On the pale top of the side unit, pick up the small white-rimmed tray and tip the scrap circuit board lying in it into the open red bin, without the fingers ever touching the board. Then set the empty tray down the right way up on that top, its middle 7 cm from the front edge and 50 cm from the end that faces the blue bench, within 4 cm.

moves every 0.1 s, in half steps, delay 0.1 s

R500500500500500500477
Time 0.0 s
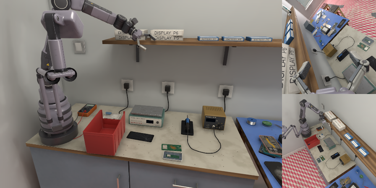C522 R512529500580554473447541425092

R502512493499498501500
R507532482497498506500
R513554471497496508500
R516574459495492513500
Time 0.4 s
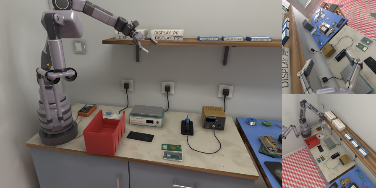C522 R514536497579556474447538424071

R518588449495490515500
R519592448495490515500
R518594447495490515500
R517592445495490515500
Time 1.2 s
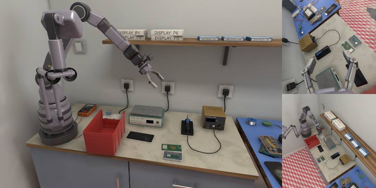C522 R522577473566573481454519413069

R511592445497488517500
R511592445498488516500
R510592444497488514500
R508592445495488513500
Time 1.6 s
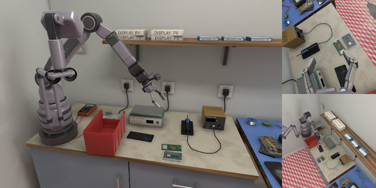C522 R524595462559579484460512409069

R507592446495488513500
R505592445495488513500
R504592444497488511500
R503594445497488511500
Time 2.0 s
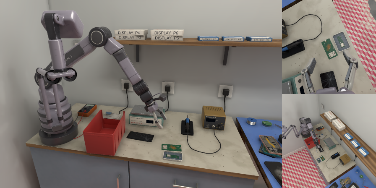C522 R525618448551585487468505405069

R503590448497488508500
R501584452497488508500
R499570459498490507500
R499550470498494504500
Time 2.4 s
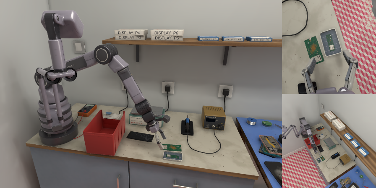C522 R525637437547588490477501403069

R500526483497498503500
R502508493
hold
R501500501
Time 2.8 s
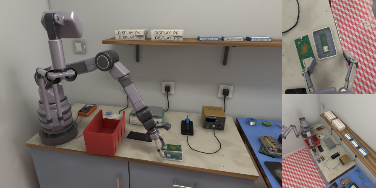C522 R526641435546588489478500402069

hold
hold
hold
R504506504500498500500
R510514507501496501500
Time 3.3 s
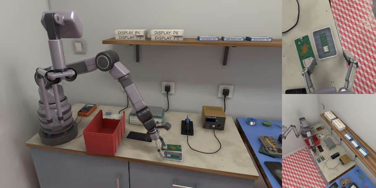C522 R526641435546588489478500402069

R513520507
R511522503
R511518500500500500500
R508514500
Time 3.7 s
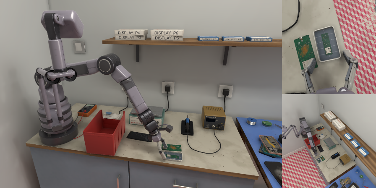C522 R528645436546588491480500402069

R504508499
hold
hold
R500500500500500500483
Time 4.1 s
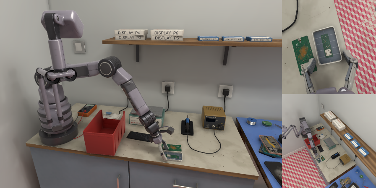C522 R529647436546588491480500402069

hold
hold
hold
hold
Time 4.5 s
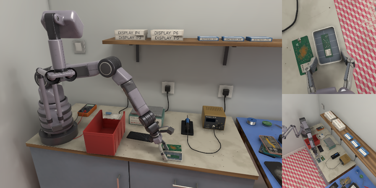C522 R529647436546588491480500402059

hold
R500496500
R499482501500500500490
R496466501
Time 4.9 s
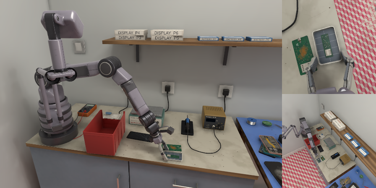C522 R529646436546588491480500402059

R493460501
R490462501
R492478500
hold
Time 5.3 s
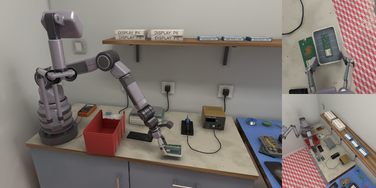C522 R527638436546588491480500402059

hold
hold
R480488508503502503500
R459474518505504509500
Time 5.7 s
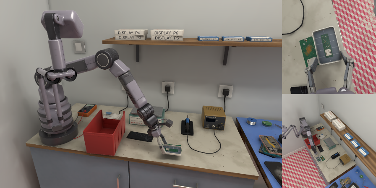C522 R525637437545589491479501402059

R437462527508506511500
R420456532508510511500
R413452534507510513500
R409450535507510513500
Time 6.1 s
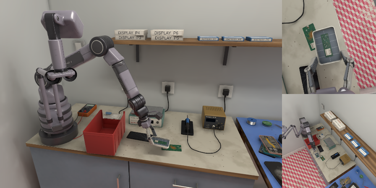C522 R510627444537593494473504404059

R407450536507510513500
R409450538507510513500
R409452538507510513500
R409452538505510511500
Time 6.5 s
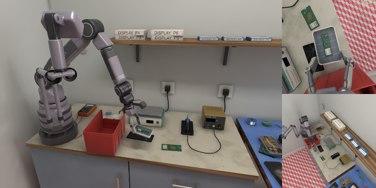C522 R489616452528596496465507407059

R409452538508510511500
R409454538510510513500
R407458539511512514500
R407462539511514517500
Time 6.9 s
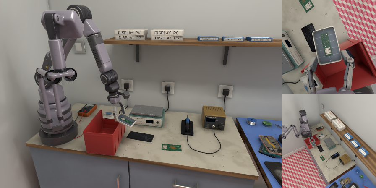C522 R469606460519598501456509411059

R413466539515516522500
R419470539519516526500
R434476535519516529500
R450480531519514529500
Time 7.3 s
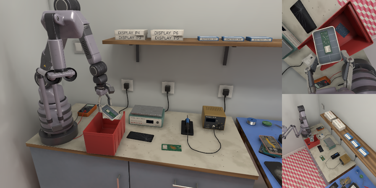C522 R451599469502599512444511418059

R464484526519512529500
R474486522521512530500
R484488518521510530500
R491490514522506529500
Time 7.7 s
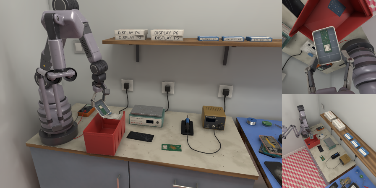C522 R445596474481594528434509425059

R497490508523504530500
R503492503523502530500
R507494499522502529500
R510494499522500529500
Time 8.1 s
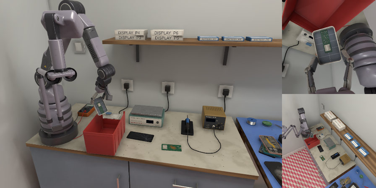C522 R445594475462581544431507428059

R513494496525500529500
R513496493525500529500
R513496490525498529500
R514498489525498529500
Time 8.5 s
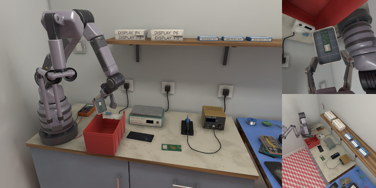C522 R448593474447564556430505429059

R514500489523498527500
R514500489523498527500
R514500486523498527500
R513500488522498526500
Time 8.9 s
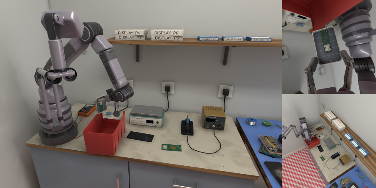C522 R451593471434536566431503428059

R511502492518498522500
R509502495512498516500
R504500496507498507500
hold
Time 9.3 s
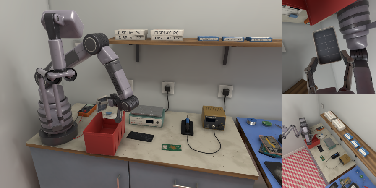C522 R453593469429521567431502427059

R500500500
hold
hold
R509500497496500493500
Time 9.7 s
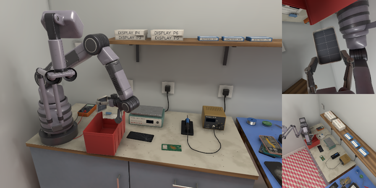C522 R453593469429521567432502427059

R520498495492500483500
R531496492488500476500
R537496489485502470500
R540498490484502469500
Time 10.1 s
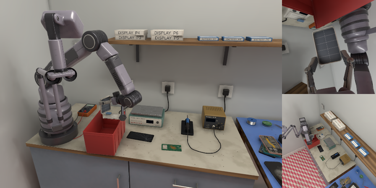C522 R458593468433536565432507427059

R540500490482500467500
R540500490482500467500
R540502490482502467500
R538508488482502467500
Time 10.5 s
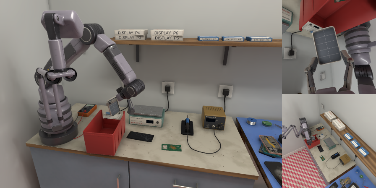C522 R467592466446560559434514426059

R537512487482500467500
R536516488481500468500
R534522489481502468500
R533528488481502468500
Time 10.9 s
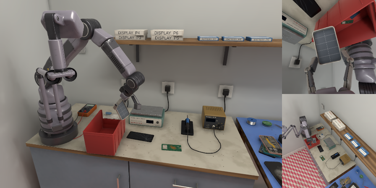C522 R477596463466581548438520424059

R530534488479500470500
R529538486478500471500
R527540485478500471500
R527542485478500471500
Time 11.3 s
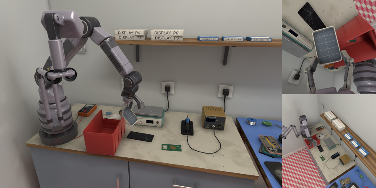C522 R483604459486593534443521421059

R526544486477500470500
R524548485475500471500
R526548484475500474500
R526548484475500474500
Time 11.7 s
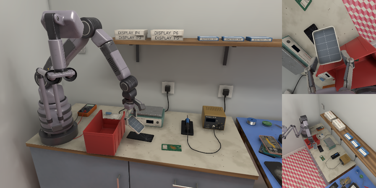C522 R489615456507598516447517417059

R524548485472500474500
R523548486472500474500
R523548486472500474500
R522550485471500475500
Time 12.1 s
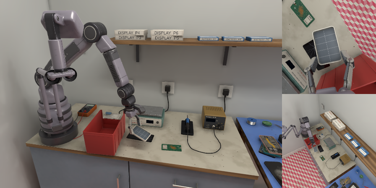C522 R494625453526596496450510414059

R520554486471500478500
R516564488476500481500
R510570493481498485500
R506558497489498491500
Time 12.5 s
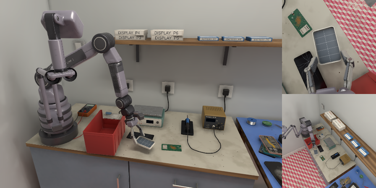C522 R498639450539589478451501413059

R501544499496500496500
R500530500
R500518500
R500508500
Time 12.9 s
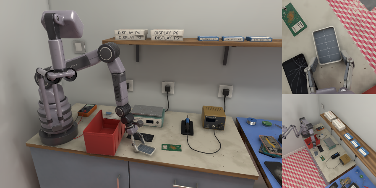C522 R498647450541588477451500413059

hold
hold
R500502500500500500513
hold
hold
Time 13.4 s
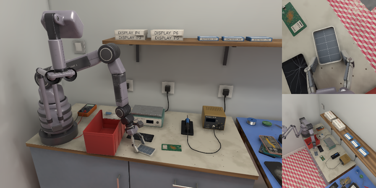C522 R498647450541588477451500413061

hold
hold
hold
R499488501
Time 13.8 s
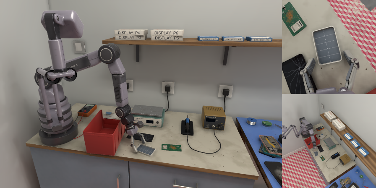C522 R498647450541588477451500413072

R499468501
R497446503
R491428505
R487428507
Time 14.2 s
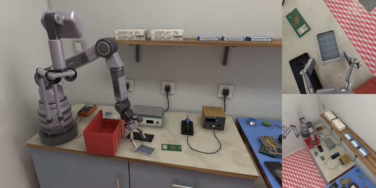C522 R497638451541588477451500413072

R487440507
R490462507
R494484503
hold
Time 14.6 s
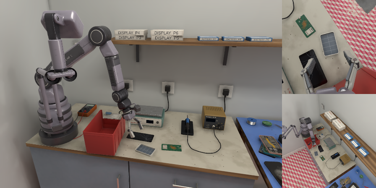C522 R495627452541588477451500413072

hold
hold
hold
hold
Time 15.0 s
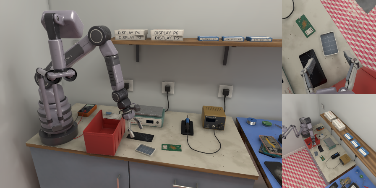C522 R495627452541588477451500413072

hold
hold
hold
hold
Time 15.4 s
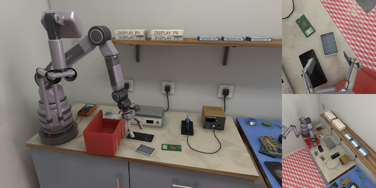C522 R495627452541588477451500413072

done
